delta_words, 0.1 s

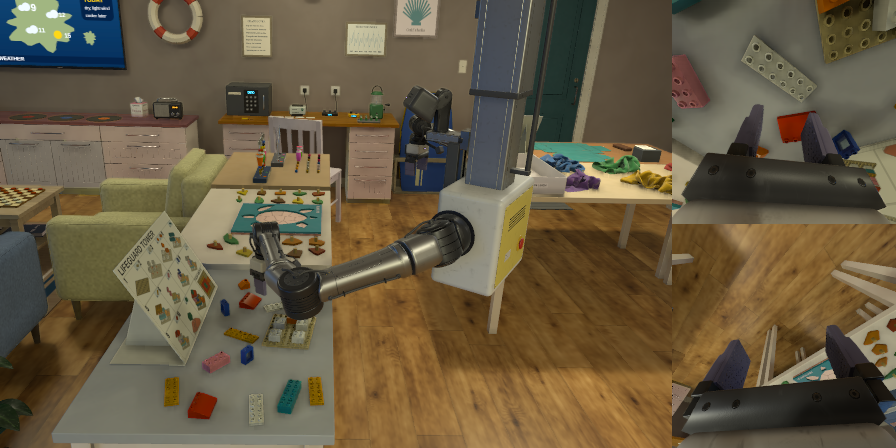R 325 540 2029, 0 100 0, -56 0 -83, 94. L -189 771 1467, 1 100 0, -61 1 -79, 48. Base. Camera 832, 1 36 93, 100 -2 0

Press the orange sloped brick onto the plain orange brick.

R right 0 L left 25 up 1 away 30 ccw 17 B500500500
